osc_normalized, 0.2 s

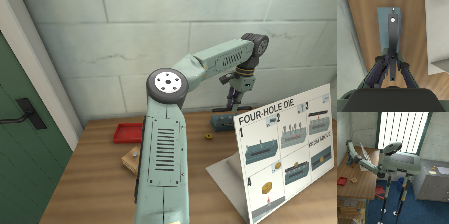R 770 -274 1000, 0 0 -100, -99 -13 0, 18. Base. Camera 244 0 1353, 81 1 -59, 1 -100 0

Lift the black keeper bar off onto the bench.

[-0.031, 0.273, 0.000, 0.000, 0.000, 0.000, 1.00, 0.000, 0.000, 0.000]
